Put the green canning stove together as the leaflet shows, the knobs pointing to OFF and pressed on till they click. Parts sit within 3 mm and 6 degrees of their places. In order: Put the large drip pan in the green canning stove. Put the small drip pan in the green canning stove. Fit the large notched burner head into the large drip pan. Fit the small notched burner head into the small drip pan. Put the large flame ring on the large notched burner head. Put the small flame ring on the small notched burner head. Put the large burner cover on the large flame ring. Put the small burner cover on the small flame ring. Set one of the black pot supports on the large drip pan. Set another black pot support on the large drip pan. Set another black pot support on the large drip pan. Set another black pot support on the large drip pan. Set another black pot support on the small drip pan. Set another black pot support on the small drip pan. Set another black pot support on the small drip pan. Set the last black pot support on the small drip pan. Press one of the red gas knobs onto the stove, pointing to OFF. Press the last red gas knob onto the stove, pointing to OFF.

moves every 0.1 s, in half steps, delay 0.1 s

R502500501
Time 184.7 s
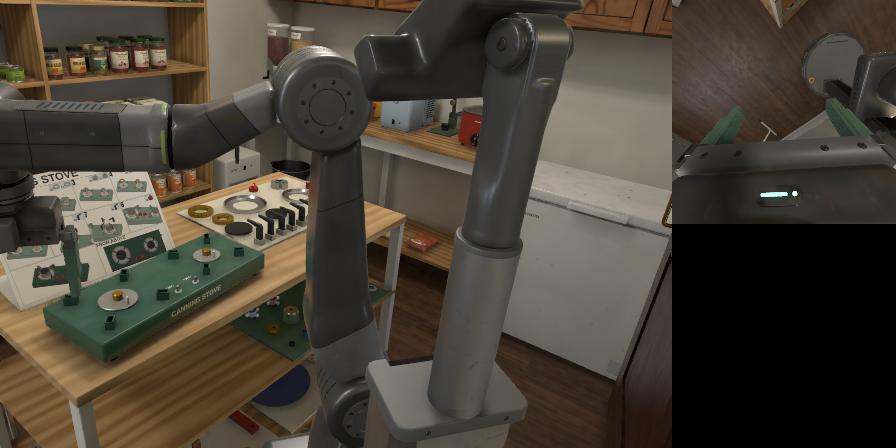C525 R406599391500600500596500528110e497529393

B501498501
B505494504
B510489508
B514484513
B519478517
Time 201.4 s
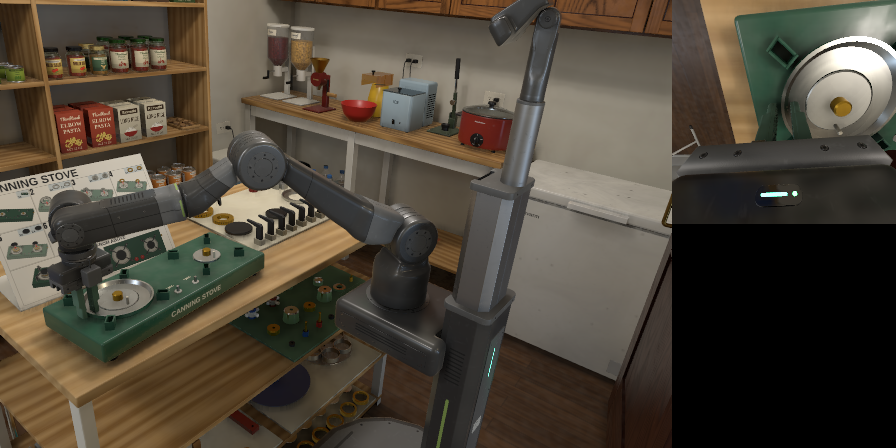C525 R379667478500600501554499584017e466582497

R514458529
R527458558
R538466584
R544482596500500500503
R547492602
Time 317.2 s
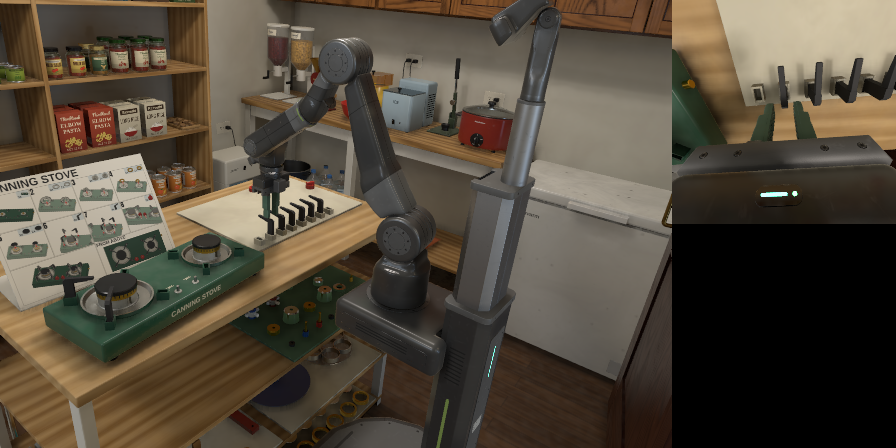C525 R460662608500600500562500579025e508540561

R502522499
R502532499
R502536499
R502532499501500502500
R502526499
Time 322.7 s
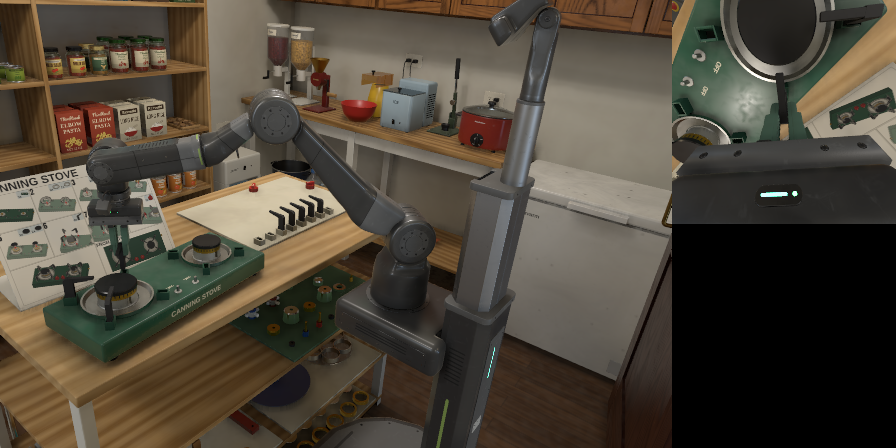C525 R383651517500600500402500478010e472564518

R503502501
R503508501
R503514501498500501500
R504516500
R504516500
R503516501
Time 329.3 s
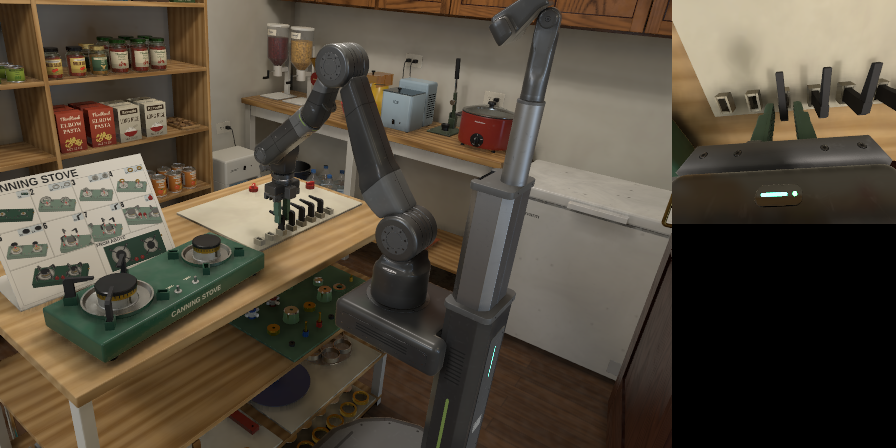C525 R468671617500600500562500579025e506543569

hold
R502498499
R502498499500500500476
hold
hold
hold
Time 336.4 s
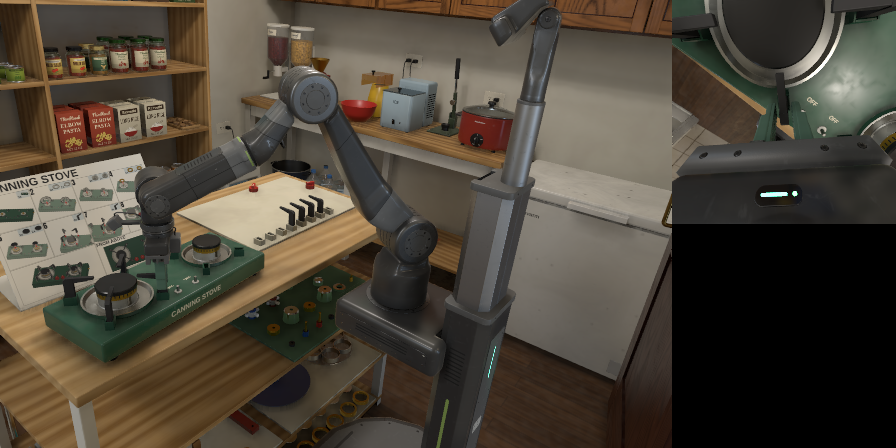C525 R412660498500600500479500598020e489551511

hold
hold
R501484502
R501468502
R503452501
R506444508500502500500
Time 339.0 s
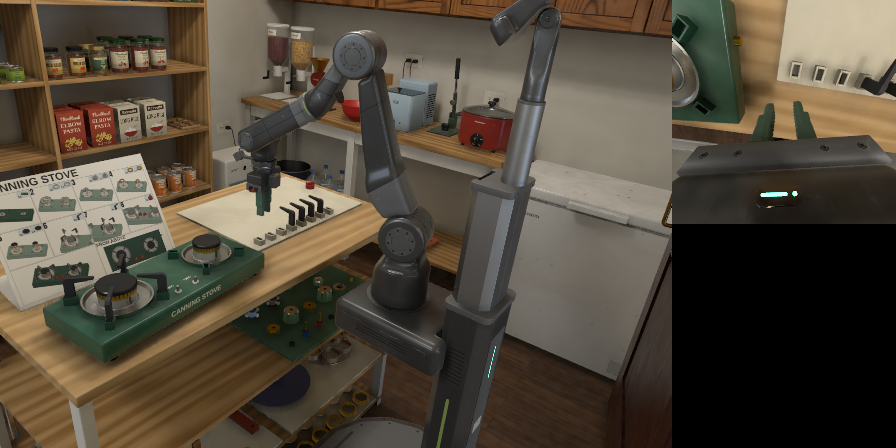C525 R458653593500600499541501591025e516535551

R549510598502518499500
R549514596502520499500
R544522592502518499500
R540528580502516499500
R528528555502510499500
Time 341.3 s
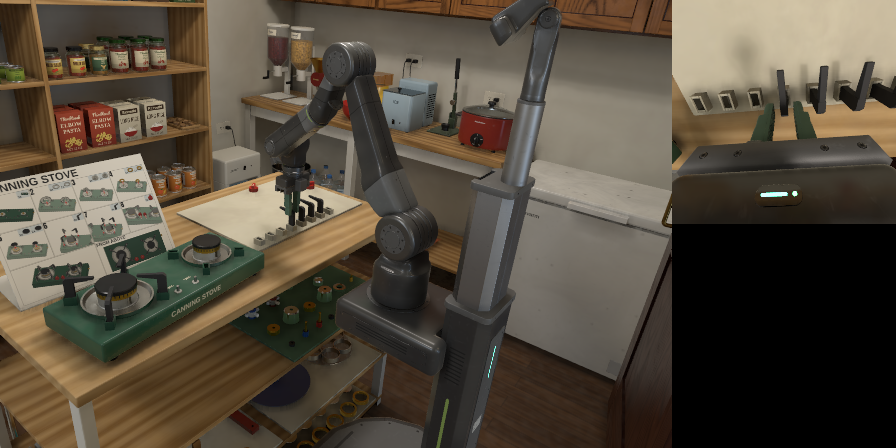C525 R475669627500600500561500579025e510543573

R502514499
hold
hold
R501498497500500500476
hold
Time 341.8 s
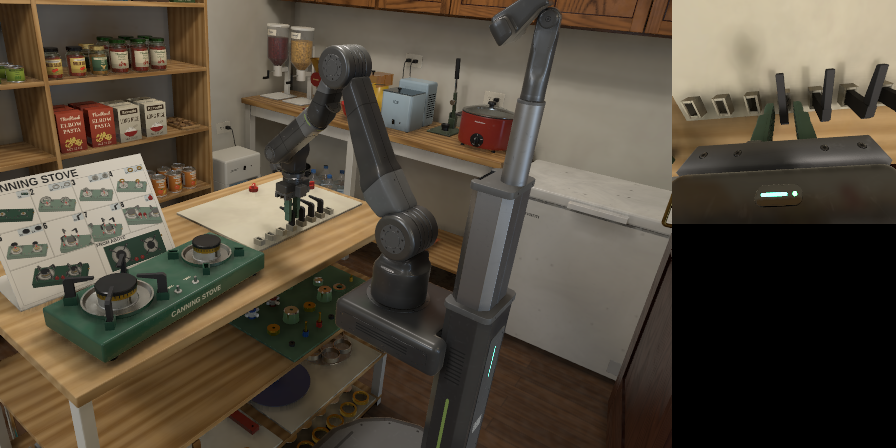C525 R475672627500600500561500579025e508545575

hold
hold
hold
hold
R502484499
R502468499
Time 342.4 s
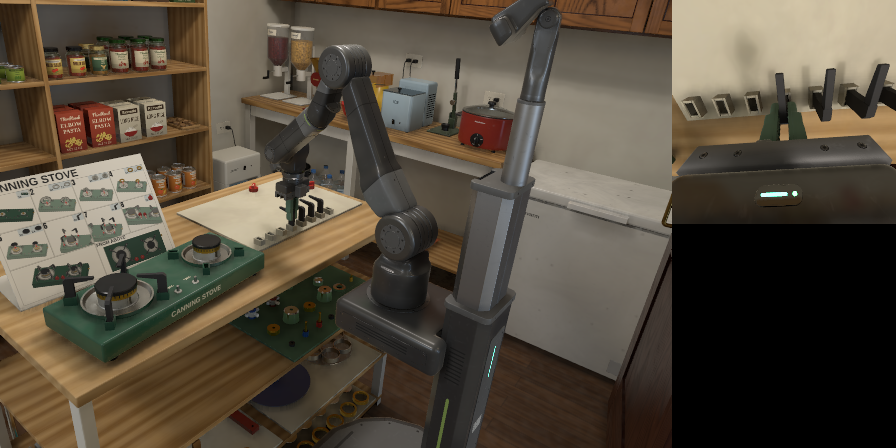C525 R475672627500600500561500579010e508545575

R502452499
R498440496500502500500
R487428482500514500500
R473426464500528500500
R455440446500540500500
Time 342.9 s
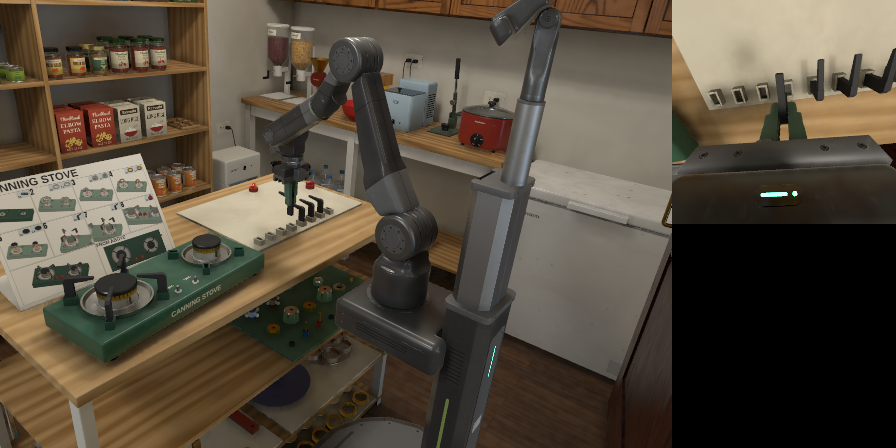C525 R472655623500600500569500572010e516538565

R443456432498550501500
R439472428498556501500
R439482428500558500500
R439486428500558500500
R439488428499556503500
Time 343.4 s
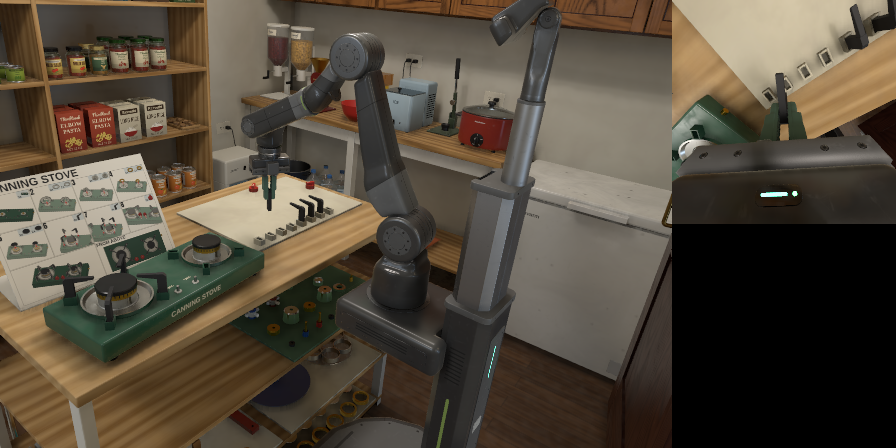C525 R457648606501600500594499534010e514536557

R442490429499556503500
R442490429500558500500
R439490428500558500500
R439490428498558501500
R442490429499558503500
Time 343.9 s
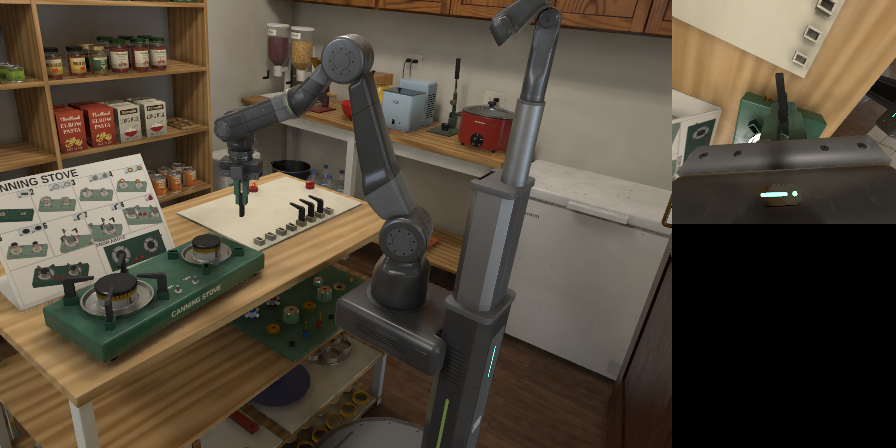C525 R440645587501600500598500480010e509537549

R442490429501556502500
R442488429500556500500
R440488430498558501500
R440490430499558503500
R442492429499556503500
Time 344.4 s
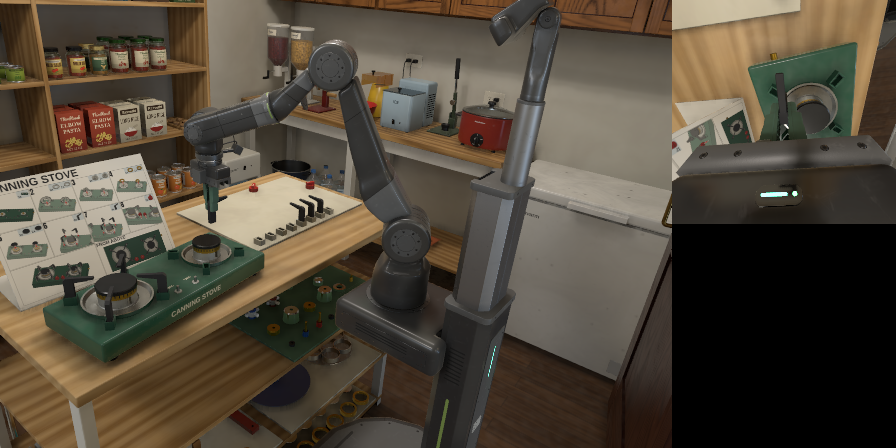C525 R423643567500600500574500432010e501540542

R442496429500556500500
R443504430500556500500
R445522436498552501500
R454536445499546503500
R474536466501530502500
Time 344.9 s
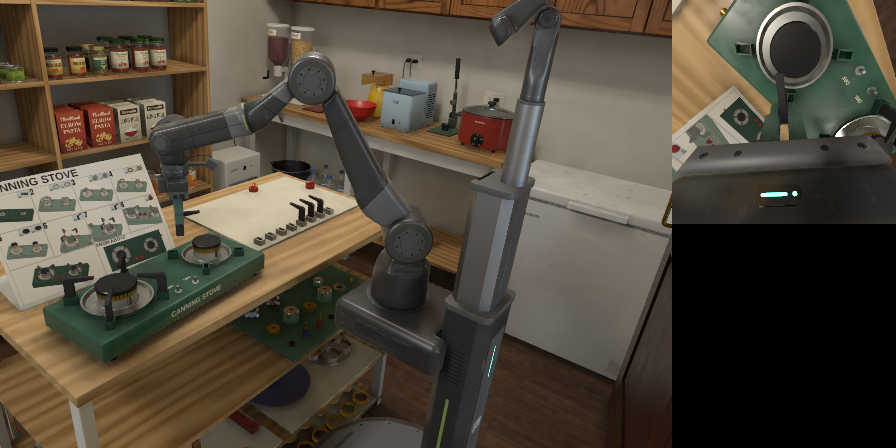C525 R407646549500600500531500405010e490546534

R491528487500512500500
R501516497
hold
hold
hold
hold
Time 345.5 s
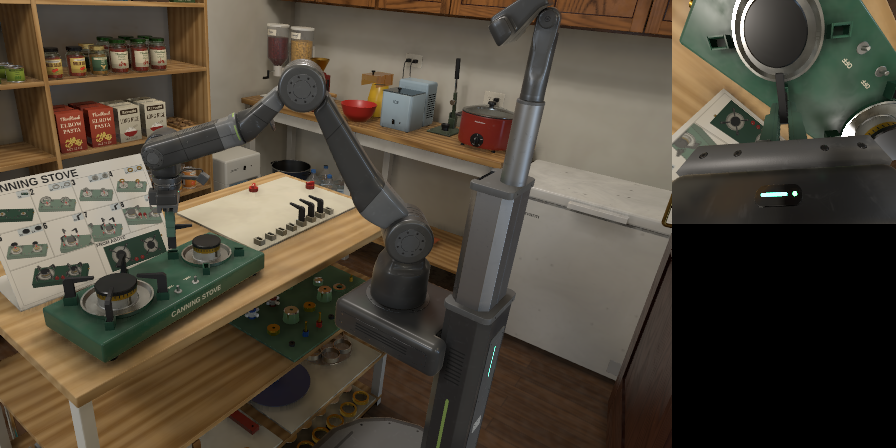C525 R404652545500600500522500402010e485550532

hold
hold
R504496503
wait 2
R504498500
hold
R503500501
R503506501499502503500
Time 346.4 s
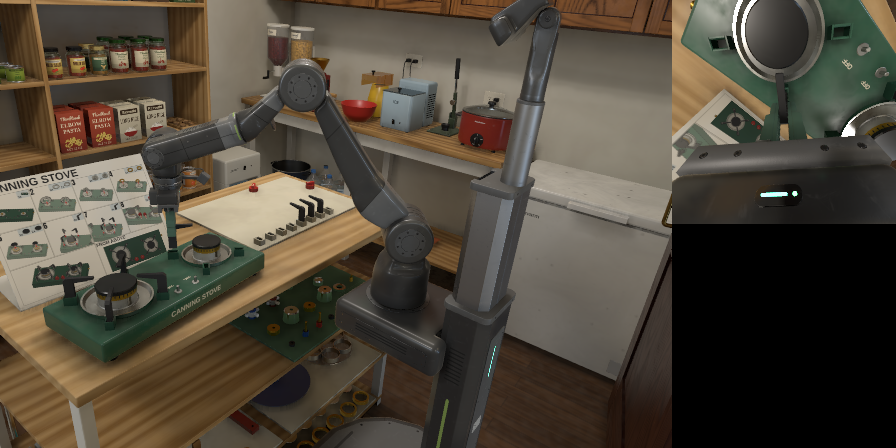C525 R404652546500600500522500402010e486550532

R503512501
R503514501
R502516499
R504516498
R504516500
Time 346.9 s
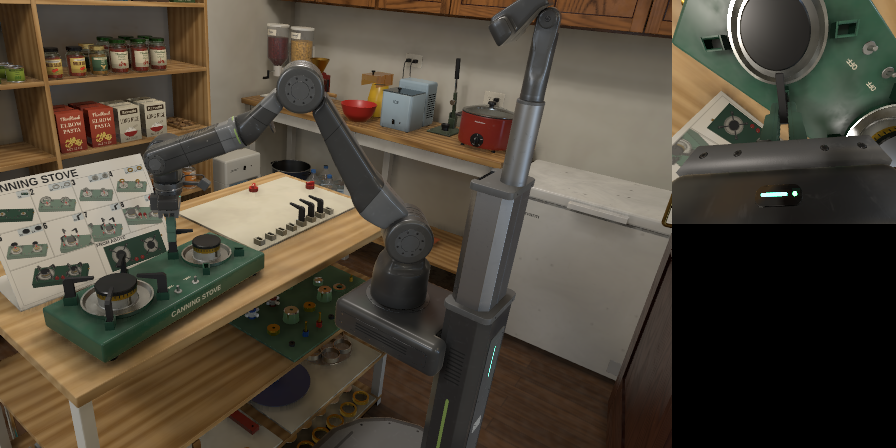C525 R404656545499600500521500402010e484551532

R503518501
R503514501
hold
hold
R503500501500500500510
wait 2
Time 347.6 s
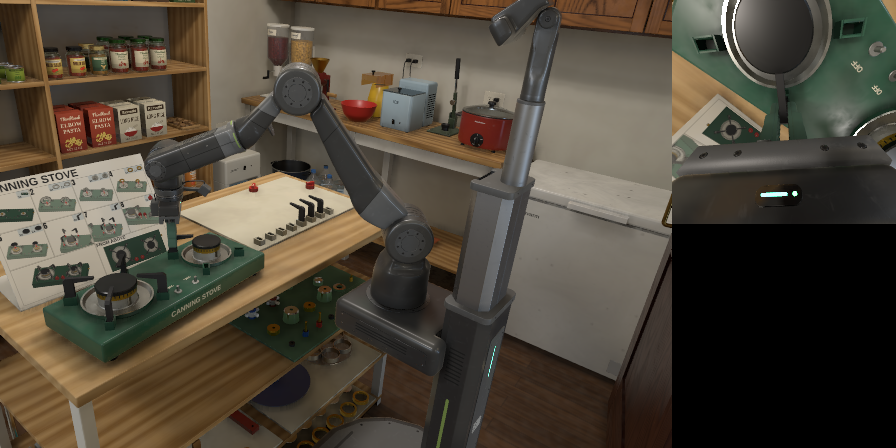C525 R404659545499600500521500402010e483552532

hold
hold
hold
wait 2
R502484499
R502468499
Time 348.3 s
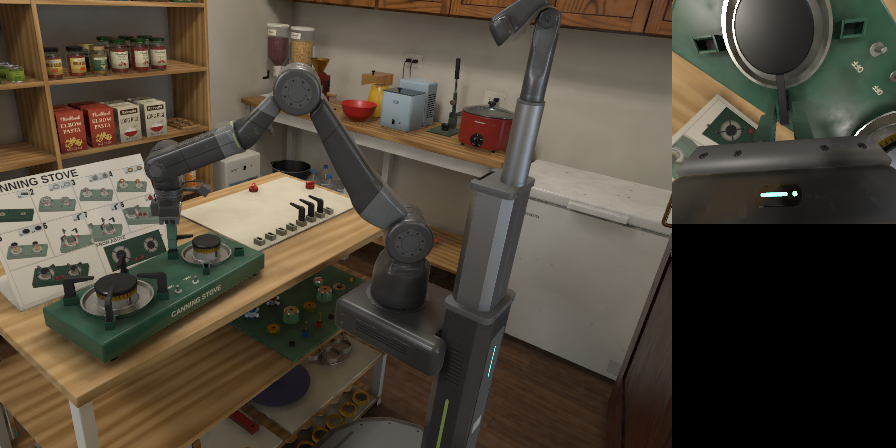C525 R404659546500600500521500402020e483552532

R504454500
R507448505500496500500
R524450526500482500500
R545462549500466500500
R561478568500454500500
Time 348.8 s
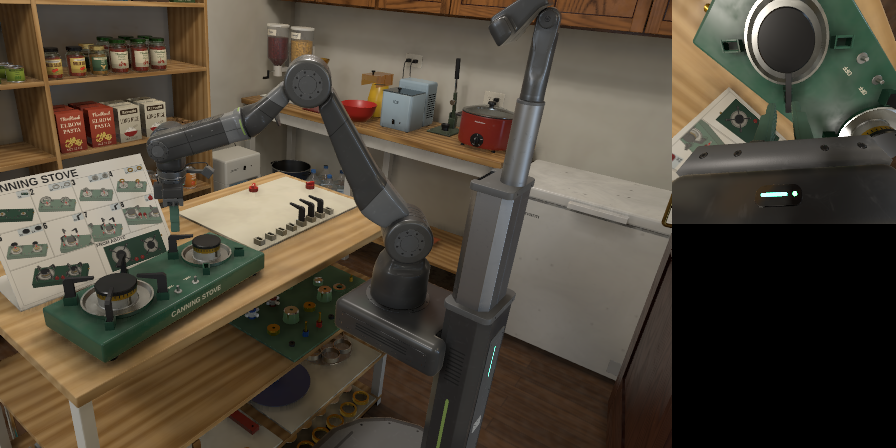C525 R407647549499600500530500405020e488548533

R566492574500446500505
R568502578500444500500
R568506578502444499500
R570508577502444499500
R570508577500444500500
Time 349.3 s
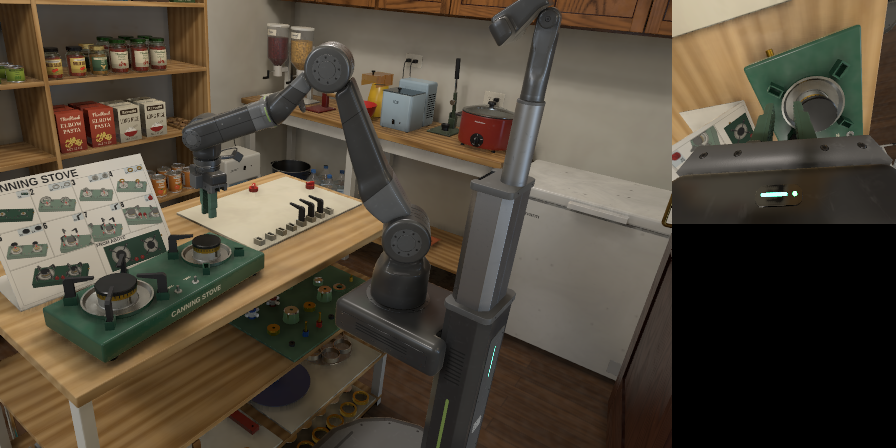C525 R425647570499600500573500432025e499541542

R570508577500446500500
R568508578502446499500
R567508576502444499500
R567510576502444499500
R570510577502444499500
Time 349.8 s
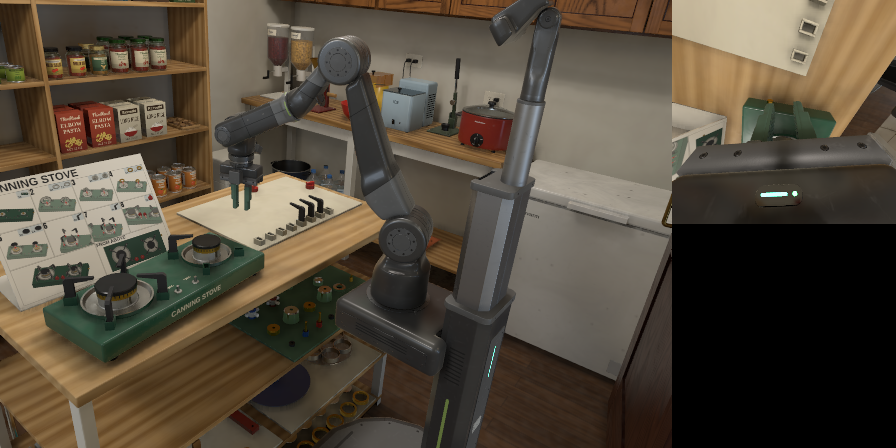C525 R445650593500600500598500482025e509538552

R570508577500444500500
R569508575500444500500
R567510576502444499500
R567510576502444499500
R567510576502446499500
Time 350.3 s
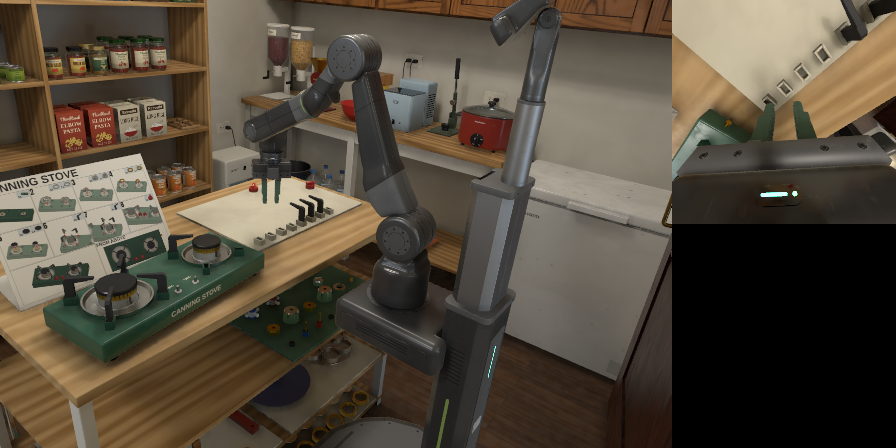C525 R462653612500600499595501530025e513537559

R567512576502446499500
R566516574502444499500
R562522570502448499500
R556528562502454499500
R537528542502470499500
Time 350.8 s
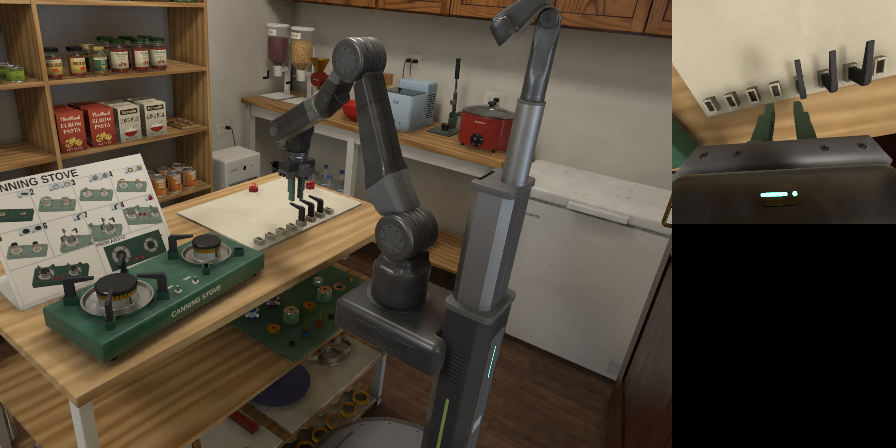C525 R479658632500600500570500572025e516539570

R519524520500486500500
R507514505500494500500
hold
hold
hold
hold
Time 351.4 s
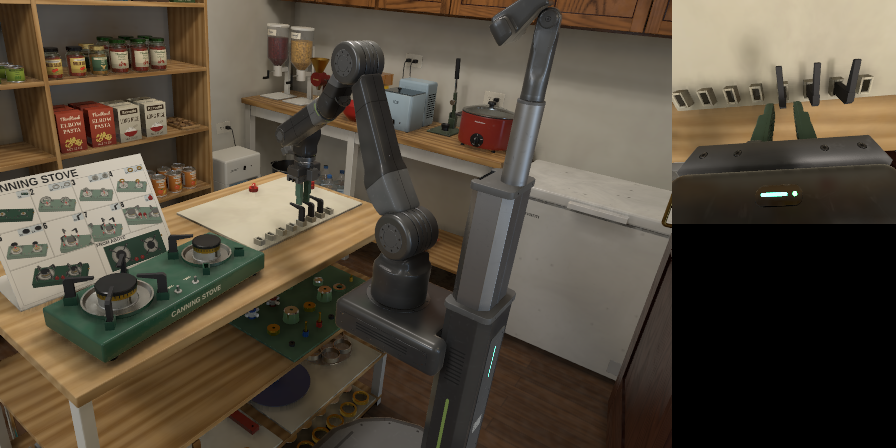C525 R483662637500600500561500579025e516542576

hold
R497498495
hold
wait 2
R502510499
R502522499
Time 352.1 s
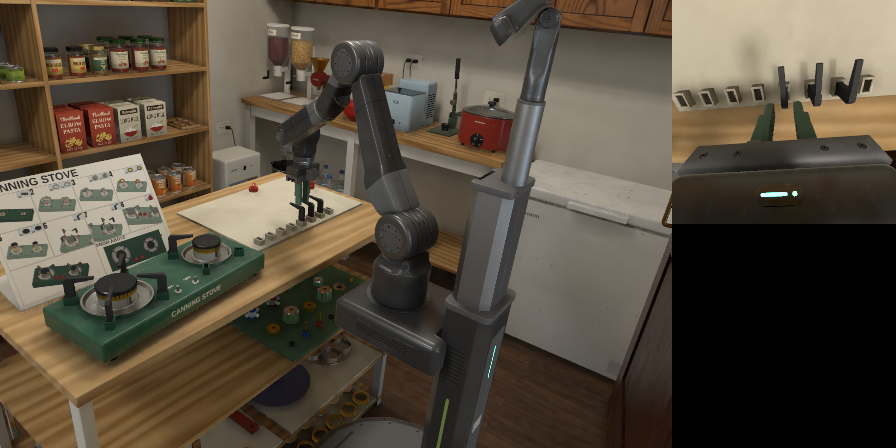C525 R482662636500600500561500579025e515542576

R501532497
R501536497503500501500
R503532496
R503524496
R502514499
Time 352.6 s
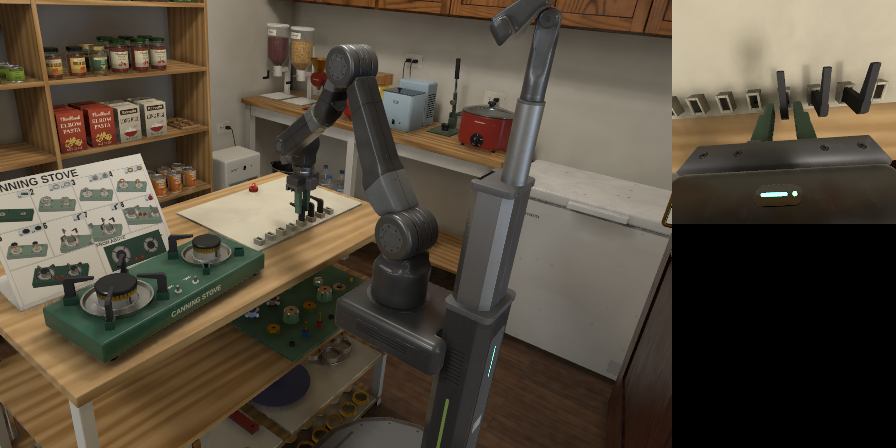C525 R482670636500600500561500579025e512545579

hold
hold
R501498497500500500476
hold
hold
hold
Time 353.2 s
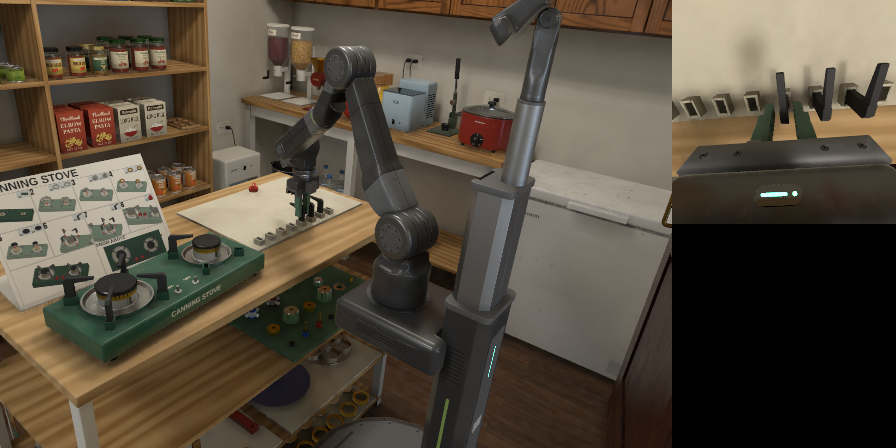C525 R482672636500600500561500579021e511546580

hold
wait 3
R500482500
R500466500
R501450497
R499440489500502500500
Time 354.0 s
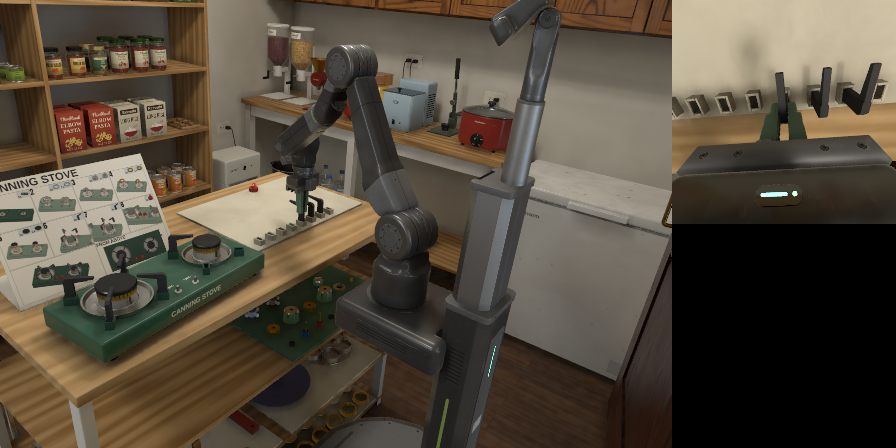C525 R482669636500600500561500579010e513544578

R492442457500508500500
R485452422500512500500
R481464400500516500500
R477476393500518500500
R476484391498518501500
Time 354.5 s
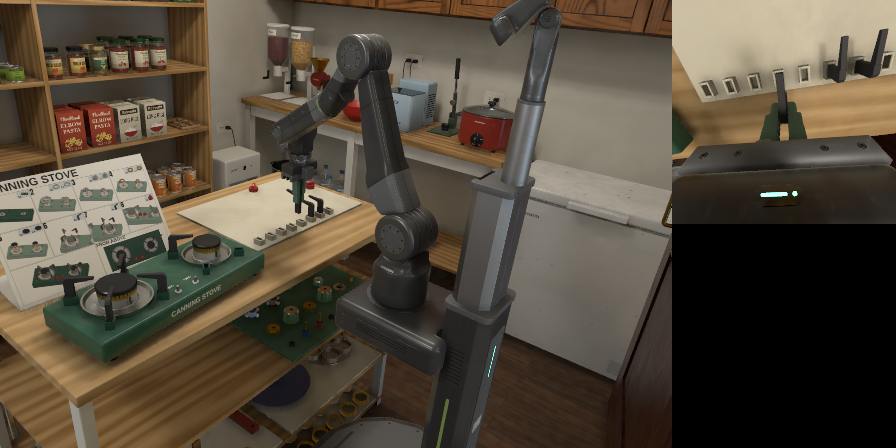C525 R479656622500600501568499574010e519536564

R476486391498518501500
R474488390498518501500
R469488390498518501500
R464488393498518501500
R459488395498518501500
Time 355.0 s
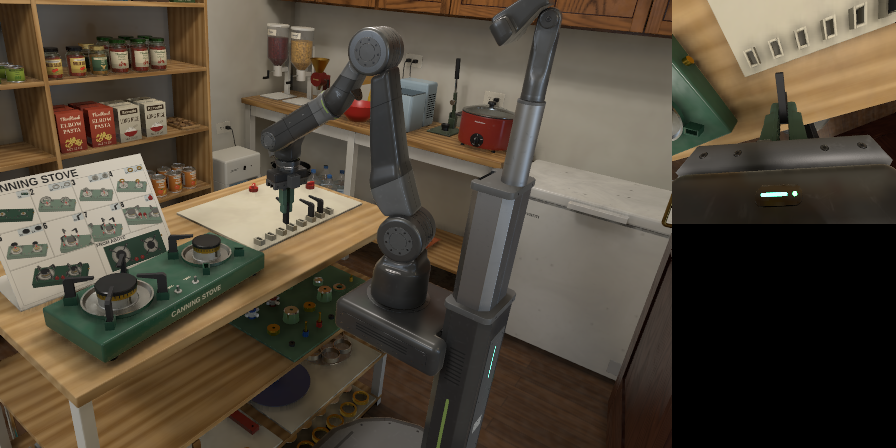C525 R472652592500600501579500561010e525531548

R453490398498518501500
R448490401500518500500
R441488404500520500500
R435488407498520501500
R431490412498518501500
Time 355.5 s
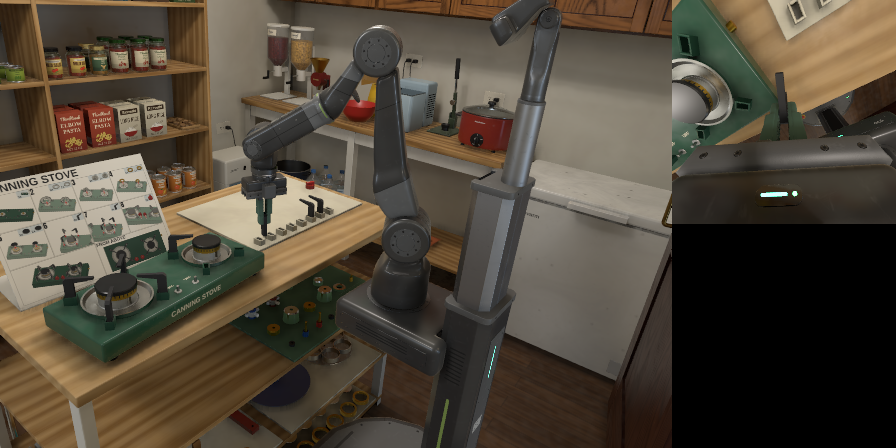C525 R459649565501600501589499546010e524531539

R429490413498518501500
R427492413499518503500
R428496415498518501500
R430502419498518501500
R436510427498516501500
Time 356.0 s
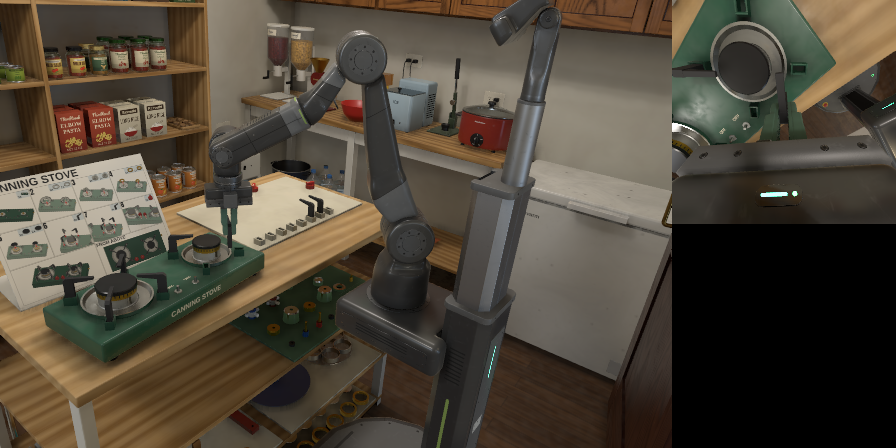C525 R439647541500600501595499530010e514534531

R455518451499510503500
R476522474
R491512491498502501500
R499502498
hold
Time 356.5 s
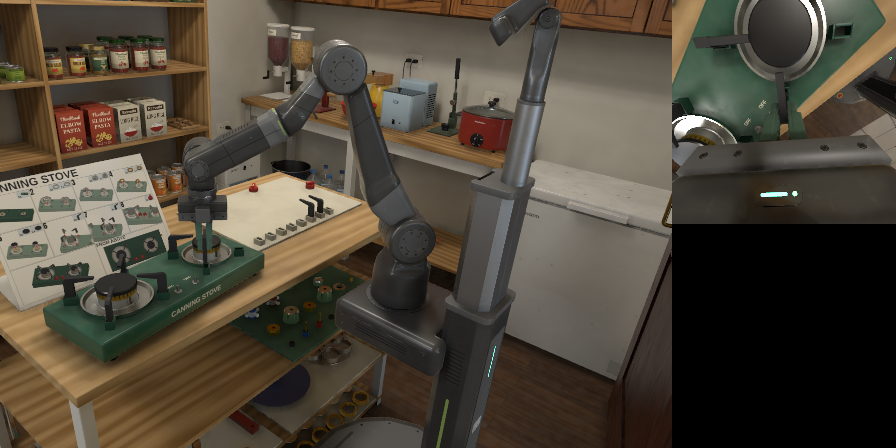C525 R429651529500600500598500522010e504539526

hold
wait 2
R504500503
R504500504
R504498503
hold
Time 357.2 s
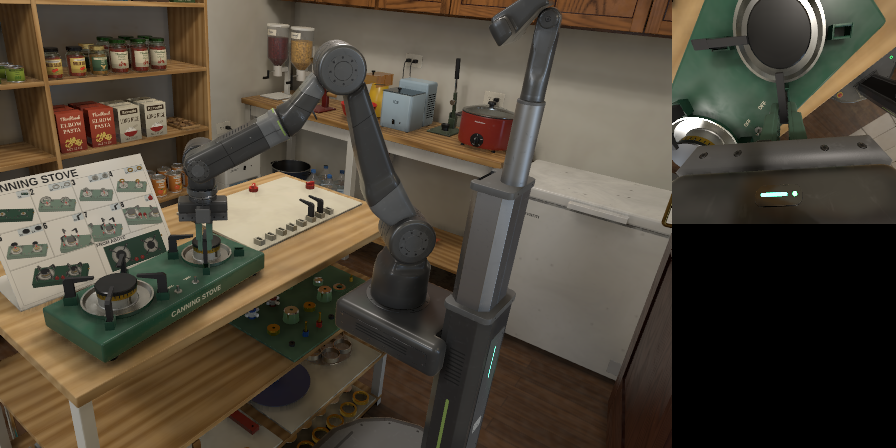C525 R429652530500600500598500522010e504539526

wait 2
R504504500
R504508500
R504512498503500501500
R502516499
R503518501500500500500
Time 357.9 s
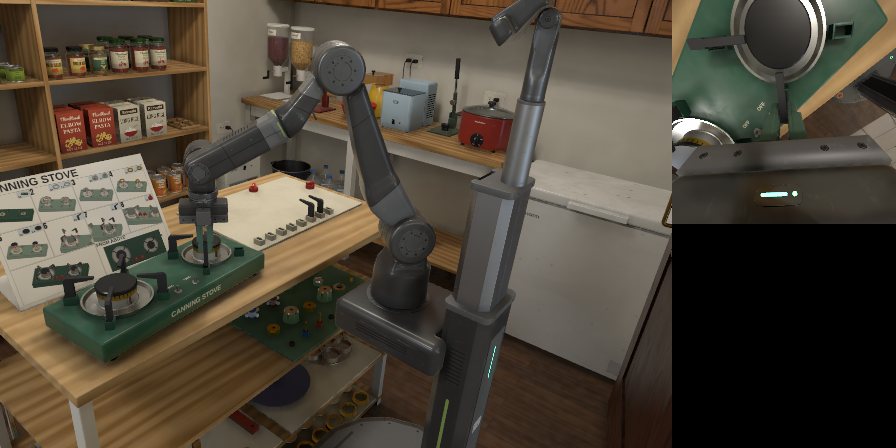C525 R429654529500600501598500522010e503539526

R504516503
R503516501
R503516501
R503510501
hold
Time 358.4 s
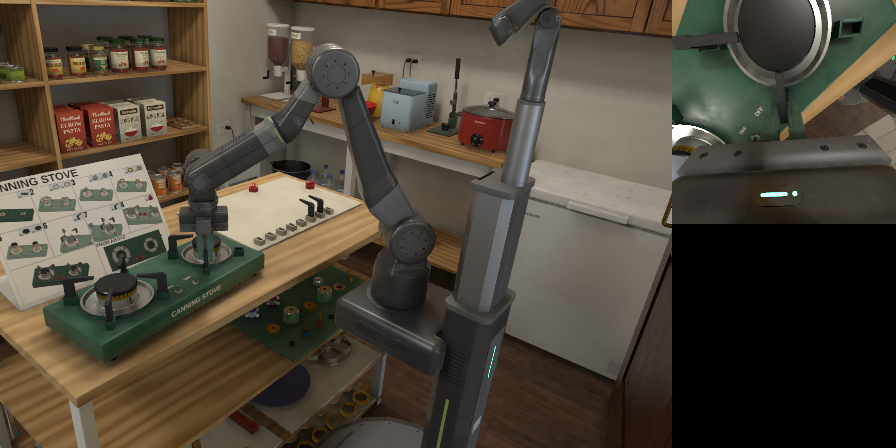C525 R429659529500600501598500522010e500541525

hold
R503500501500500500510
hold
hold
hold
hold
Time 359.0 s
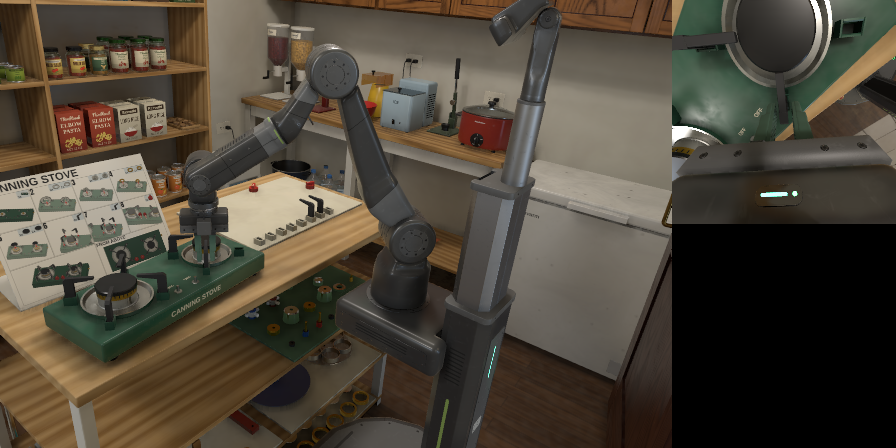C525 R430659529500600501598500522020e500541525

hold
R501484502
R501468502
R503450501
R508444507500498500500
R521452537500494500500
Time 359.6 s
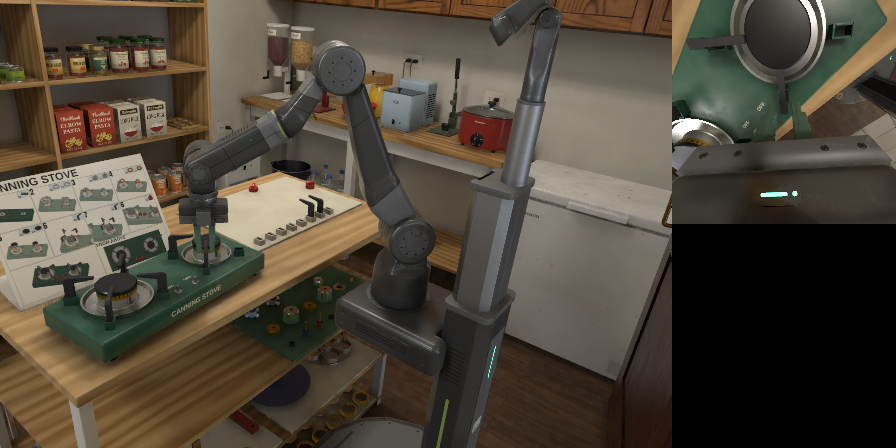C525 R430652530500600501598500522020e504539526

R537466569500488500500
R548482590500484500500
R553496596500484500505
R553504596500484500500
R551508597500484500500
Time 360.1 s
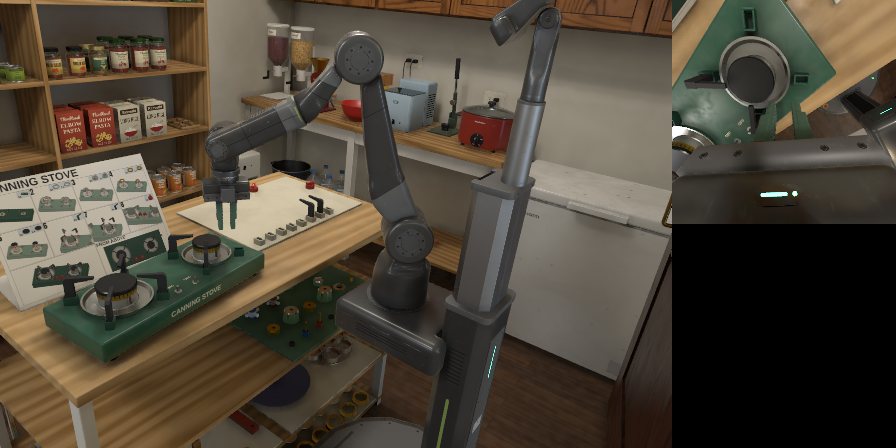C525 R440646550500600500594500534020e514534534

R552508599502484499500
R554510598502484499500
R554510598500482500500
R552510599500482500500
R552510599502484499500
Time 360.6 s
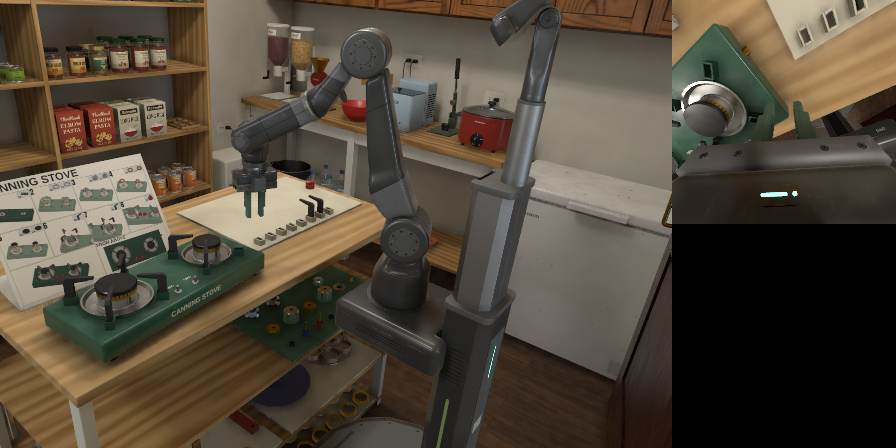C525 R454649577499600499587501548025e519533543

R551510597502484499500
R551510597502484499500
R551510597502484499500
R552510599502482499500
R552510599502482499500
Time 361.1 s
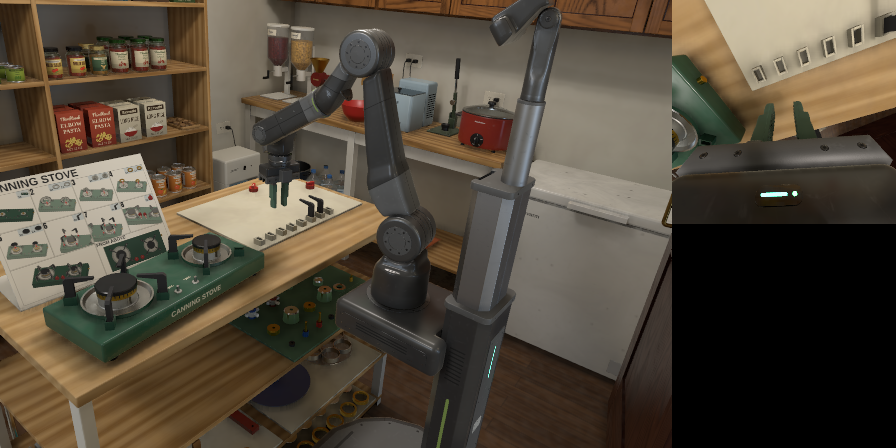C525 R468651604500600499579501561025e520534553

R551510597502484499500
R551510597502484499500
R551512597503484501500
R550518596502484499500
R548524590502484499500
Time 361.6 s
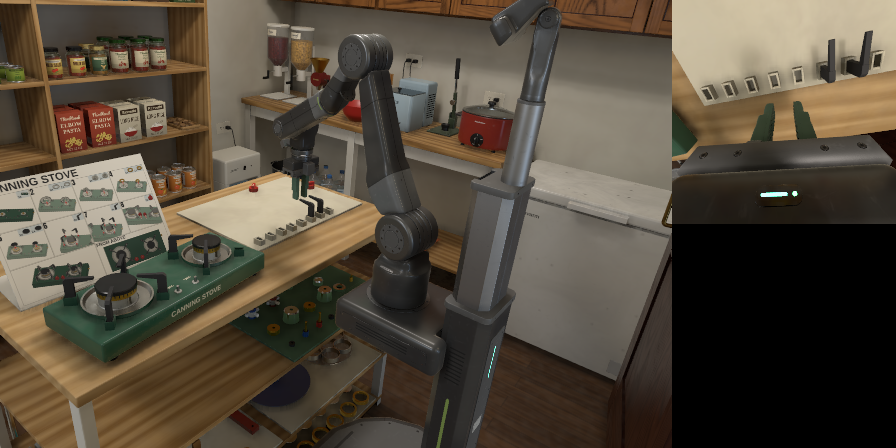C525 R482655630499600500568501573025e520537567

R540528580500486500500
R530528554500490500500
R516526528
R506514508
hold
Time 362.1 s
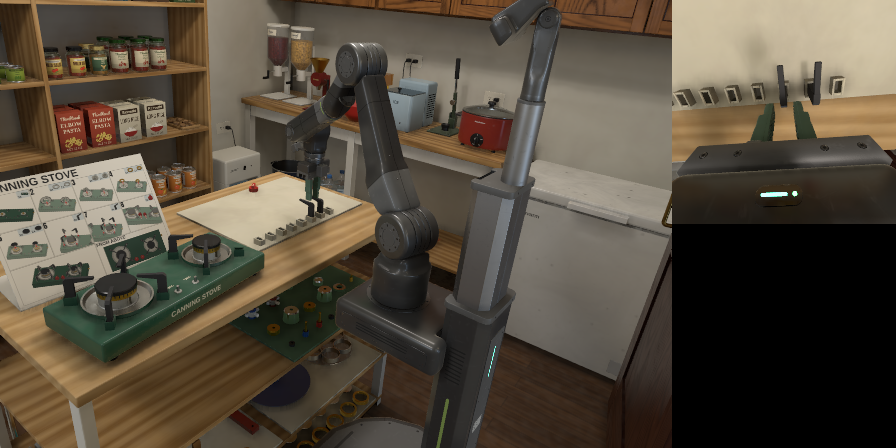C525 R490662646500600499561501579025e518543581

hold
hold
R499500498
R498500496
R497500495
hold
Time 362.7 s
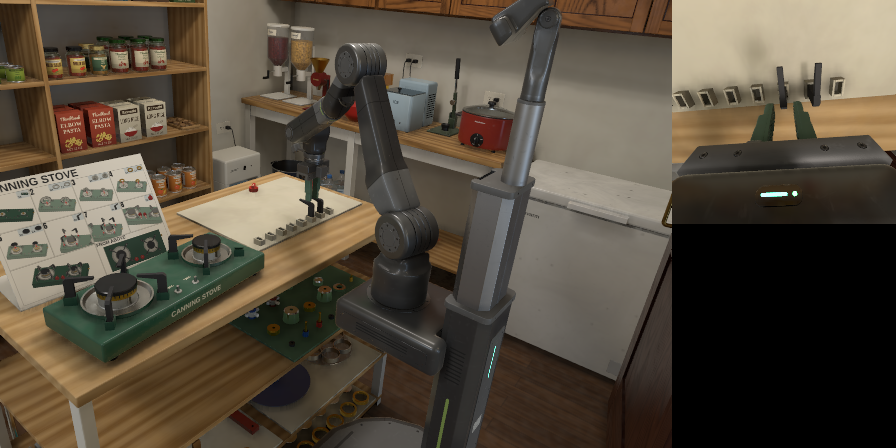C525 R490662646500600499561500579025e518544581

hold
hold
R501510497
R501522497
R500530500
R502534499502498499500
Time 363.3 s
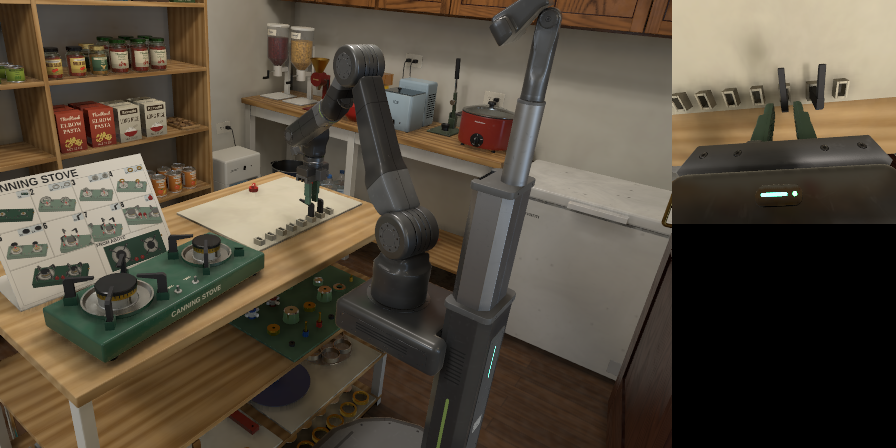C525 R490666646500600499561500579025e517544582

R501532497
R501524497
R502512499
hold
hold
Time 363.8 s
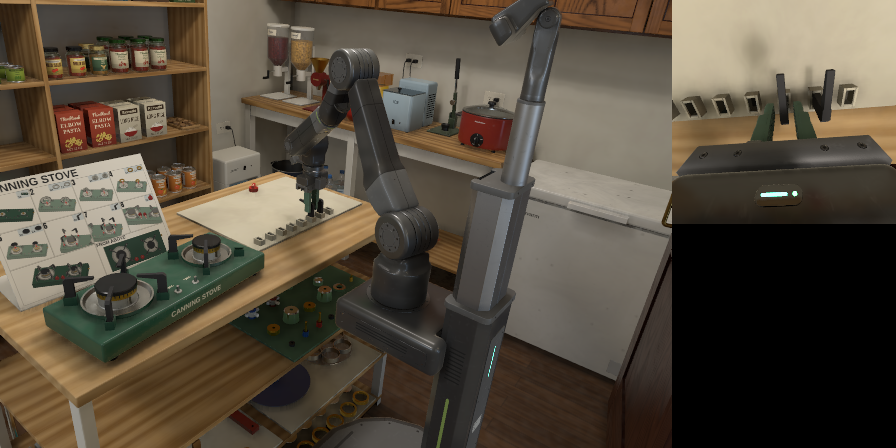C525 R490672646500600500561500579025e514547586

R501498497501500502476
hold
hold
hold
hold
